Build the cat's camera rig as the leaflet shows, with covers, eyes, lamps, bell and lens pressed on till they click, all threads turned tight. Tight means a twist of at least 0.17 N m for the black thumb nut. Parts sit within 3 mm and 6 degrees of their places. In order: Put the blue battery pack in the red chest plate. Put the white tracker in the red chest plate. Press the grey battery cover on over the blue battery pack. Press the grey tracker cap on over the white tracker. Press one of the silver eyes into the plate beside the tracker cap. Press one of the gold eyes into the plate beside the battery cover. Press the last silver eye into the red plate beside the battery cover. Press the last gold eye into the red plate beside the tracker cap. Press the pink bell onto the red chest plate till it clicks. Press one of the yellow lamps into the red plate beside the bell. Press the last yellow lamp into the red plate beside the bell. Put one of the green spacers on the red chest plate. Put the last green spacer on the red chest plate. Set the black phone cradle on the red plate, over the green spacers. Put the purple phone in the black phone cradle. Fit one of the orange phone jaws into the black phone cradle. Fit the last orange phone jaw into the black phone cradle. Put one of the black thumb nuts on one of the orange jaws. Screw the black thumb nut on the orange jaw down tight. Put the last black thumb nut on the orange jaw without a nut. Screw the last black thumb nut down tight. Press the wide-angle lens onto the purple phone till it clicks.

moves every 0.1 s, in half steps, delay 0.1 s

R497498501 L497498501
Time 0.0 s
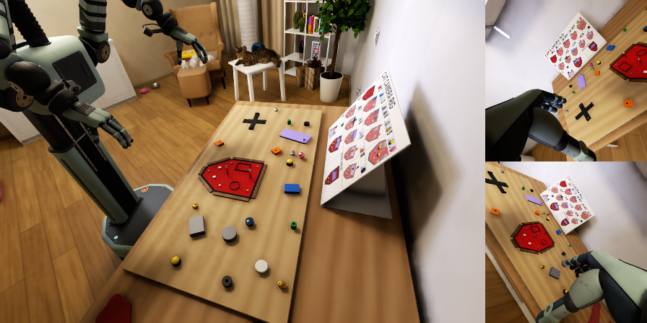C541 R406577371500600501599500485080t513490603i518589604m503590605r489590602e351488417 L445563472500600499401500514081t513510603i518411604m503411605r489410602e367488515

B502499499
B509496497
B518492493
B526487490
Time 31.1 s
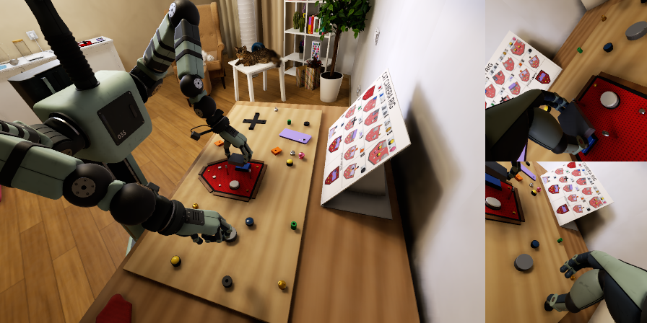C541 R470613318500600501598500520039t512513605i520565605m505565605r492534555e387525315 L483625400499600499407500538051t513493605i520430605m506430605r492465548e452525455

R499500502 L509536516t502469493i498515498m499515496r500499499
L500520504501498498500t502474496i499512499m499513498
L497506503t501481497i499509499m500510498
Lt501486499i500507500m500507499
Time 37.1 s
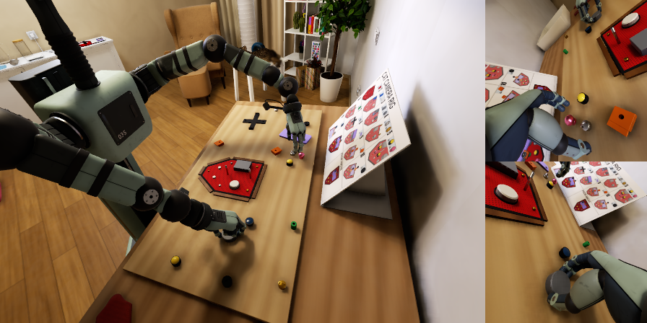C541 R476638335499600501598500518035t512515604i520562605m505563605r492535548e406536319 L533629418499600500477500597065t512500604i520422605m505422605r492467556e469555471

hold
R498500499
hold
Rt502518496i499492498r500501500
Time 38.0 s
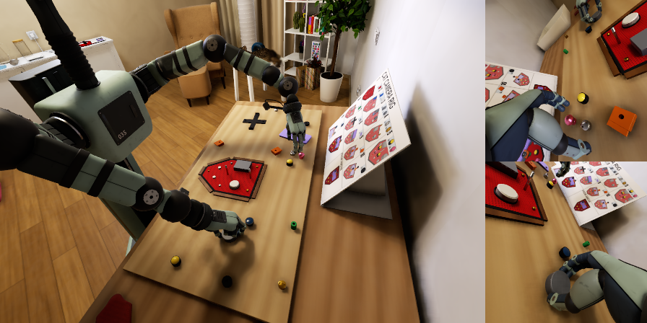C541 R476638335499600501598500518035t513515604i520562605m505562605r492537547e406537319 L533628418499600500477500597065t512500604i520422605m505422605r492467556e469554471

Lt500509499i494491499m500537468
Lt500508499i495493499m501528465
hold
hold
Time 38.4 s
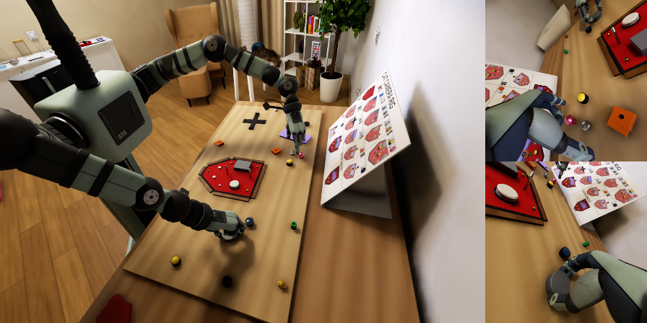C541 R476638335499600501598500518035t513515604i521562605m505562605r492537547e406537319 L533628418499600500477500597060t512508604i514412604m505460576r492467556e469554471

Lm500501494
hold
R497492501 Lt500497501i499504501m500500497
R498480506t501519496 Lt500494501i499507501
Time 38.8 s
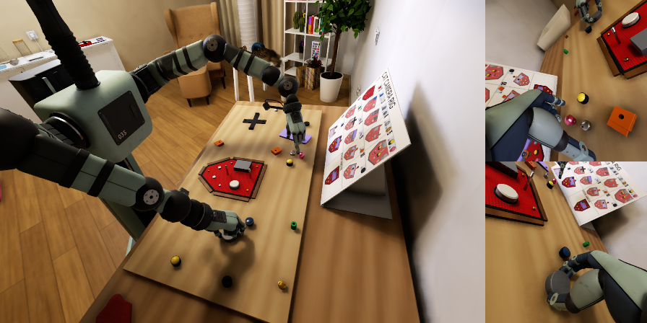C541 R476638335499600501598500518035t513515604i521562605m505562605r492537547e406537319 L533628418499600500477500597060t512510603i513412604m505464564r492467556e469554471

R499472523 Lt500491501i500509501m500500499
R502468550e505482519 Lt500489500i500509499
R504472577 Lt500489500
R505478597 Lt500489500i500502498
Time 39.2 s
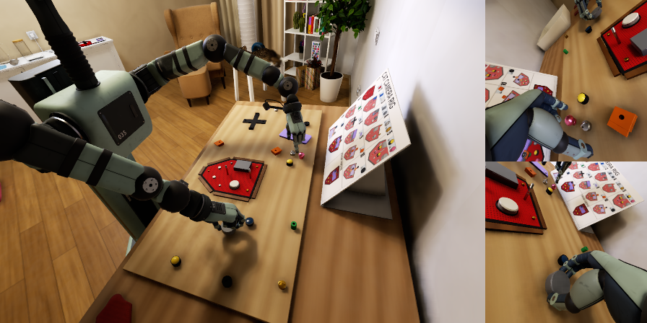C541 R476633340499600501598500518035t513515604i520562605m505562605r492537547e406533321 L533628418499600500477500597045t513501605i512425607m505464563r492467556e469554471

R507484608 Lt500489500i500503499
R506488616 Lt500489500i500506500
R505492612 Lt500490500i500510500
R505498597 Lt500491500i500511500
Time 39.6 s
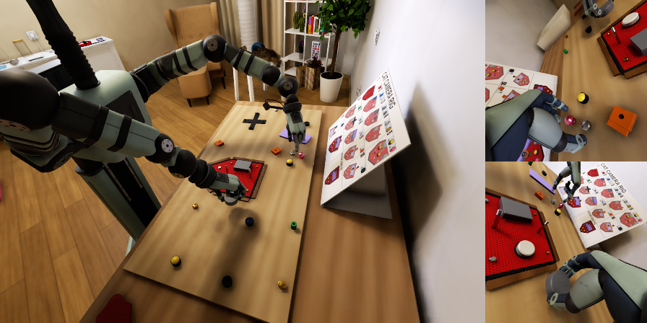C541 R478630364499600501598500518035t513515604i520562605m505562605r492537547e412528335 L533629418499600500477500597029t513488605i512430605m505464562r492467556e469554471

R504506572 Lt500491500i500511500
R501514546 Lt500492500i500511500
R497514523503500499500i498492499 Lt501491498i502510498m500500499r500500499
R497506507 Lt500501500i500501500m500499500r500499500
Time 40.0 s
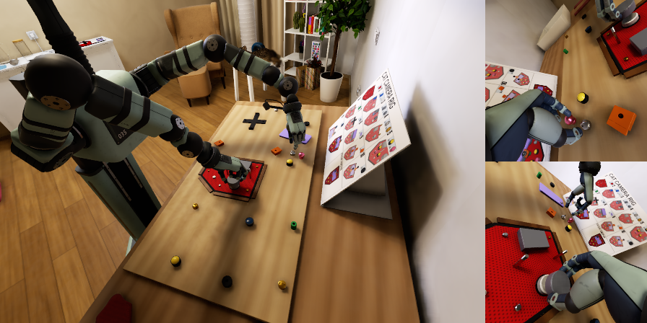C541 R479631380499600501598501518035t513515604i520562605m505562605r492537547e419529347 L533629418499600499477500597011t513477605i512443605m505464562r492467556e469554471

Lt500499500i500501500
Lt501492497i501509497m500500499r500500499
Lt502475490i504525489m500500497r500500497
Lt500501500i500498500m500500501r500501500
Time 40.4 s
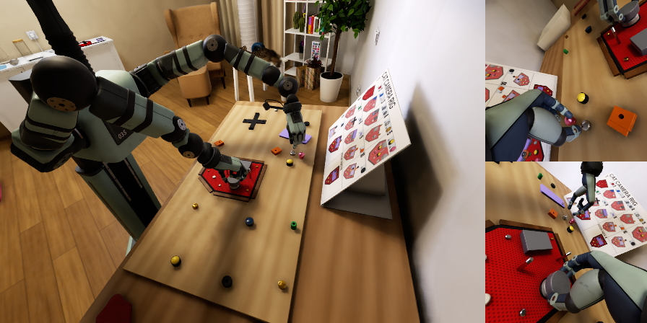C541 R479632381500600502598500518035t513515604i520562605m505562605r492537547e419529347 L533629418499600500477500597005t513473604i513449604m505463562r492466555e469554471

Rt501518496 Lt500495499i500503500m500501500r500500499
L494498498t500509503i498491503m500500502r500500502
R497498497 Lt500498500i500501500m500500499r500500501
Lt499507502i498493502m500500501
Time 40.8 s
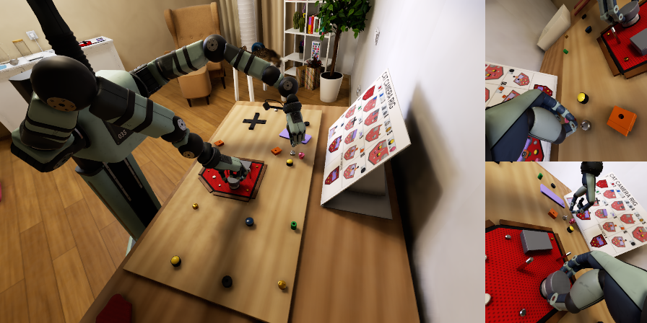C541 R479632381500600502598500518035t513515604i520562605m505562605r492537547e419529347 L533629418499600499477500597000t513467602i514455603m505464561r492466554e469554471

L496498499
Li499495501
R497500501498500499500
R495502502495500491500
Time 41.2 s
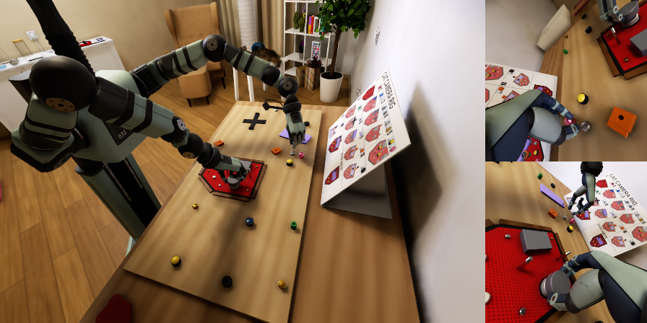C541 R479632381500600502598500518035t513515604i520562605m505562605r492537547e419529347 L533628418499600500477500597004t512473604i513448605m505464562r492466555e469554471

R490504504493500486500
R490506503493500486500
R496506500496500490500
R498510499
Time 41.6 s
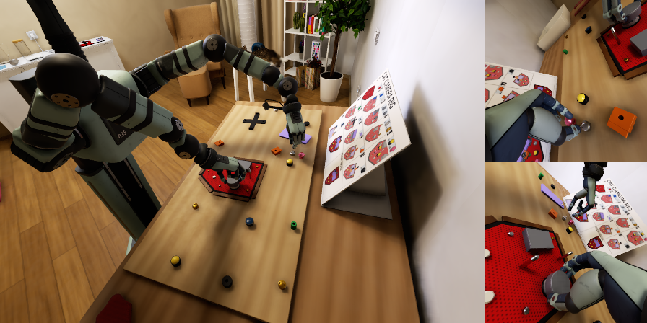C541 R478633382507600498598493518035t513515604i520562605m505562605r492537547e420529350 L533628418499600500477500597005t512473604i513448605m505464562r492466555e469554471

R496514499499500497500
R498510499
hold
R498502499
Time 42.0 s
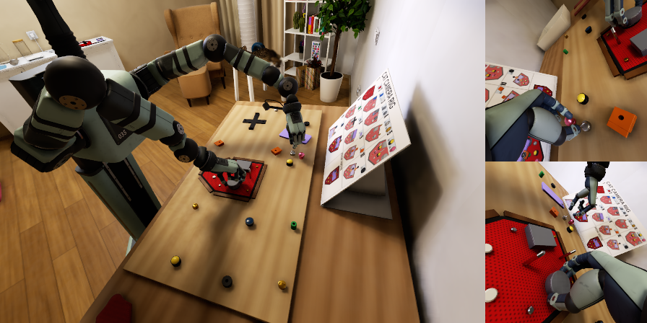C541 R478635382510599496598491518035t513515604i520562605m505562605r492537547e421531351 L533629418499600500477500597005t512473604i513448605m505464562r492466555e469554471

R501502498502500501500
R501502496504500506500
R501504496505500509500
R501508498505500509500
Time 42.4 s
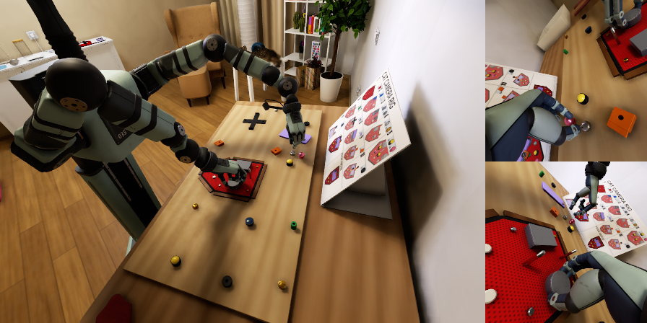C541 R478636381508600498598492518035t513515604i520562605m505562605r492537547e422532350 L533628418499600499477500597005t512473604i513448605m505464562r492466555e469554471

R498510499505500509500
R498514499t500521495i499491498m500489496
R496518499501500503500t501524494i499489498m500488496
R496520499t502529492i499488498m499486496
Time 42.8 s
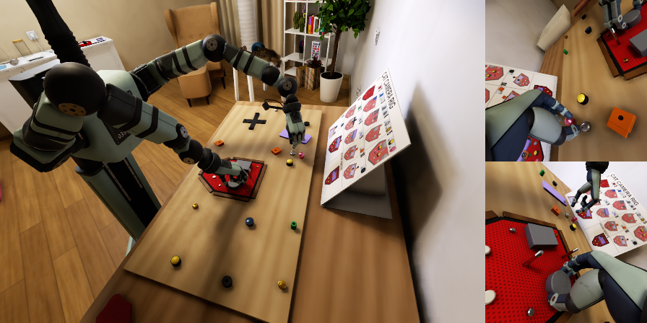C541 R479637381503600501598497518035t512514604i520562605m505562605r492537547e422533348 L532628418499600500477500597005t512473604i513448605m505464562r492466555e469554471

R496520499t502531490i499487497m499486495
R496520499t503531491m500486496
R496518499t502523495i499490498m500490498
R496506499t501508499i499497500m500497500
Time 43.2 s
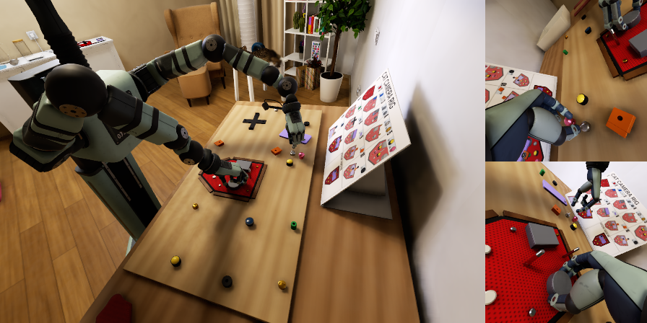C541 R479638381503600501598497518034t512514604i520560605m505561604r492537547e423533348 L532628418499600500477500597005t512473604i513448605m505464562r492466555e469554470

R496496499t501500500i500501500m500501500
R496496499t500499500
Ri500501500m500501500
Rt499500500i500501500m500501500
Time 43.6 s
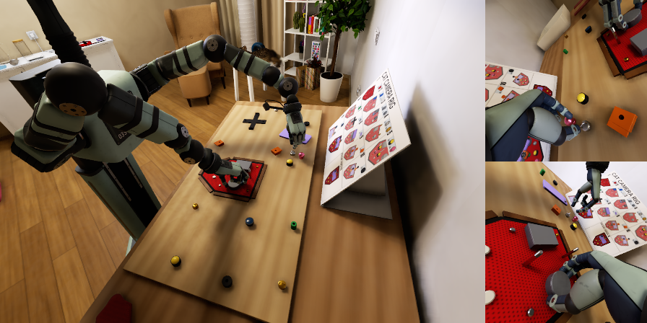C541 R479637381502600501598498518038t512512604i520562605m505563605r492537547e422533348 L533629418499600500477500597005t512473604i513448605m505464562r492466555e469554470

Rt500498500i500503500m500503500
Rt500495500i499507500m500506500r500499502
Rt500496500m500506500r500498505
Rt500498500r500498505
